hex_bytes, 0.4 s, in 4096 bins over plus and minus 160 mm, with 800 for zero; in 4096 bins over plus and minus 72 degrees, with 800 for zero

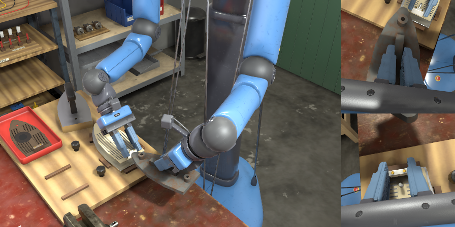R -122 772 874, 45 71 -54, -77 1 -64, 31. L -27 708 754, -56 73 40, 58 -1 82, 14. Base. Camera 1623, -1 59 81, 100 1 0

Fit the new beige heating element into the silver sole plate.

7B07FC852800800800C56800800800800800800FF1800800800
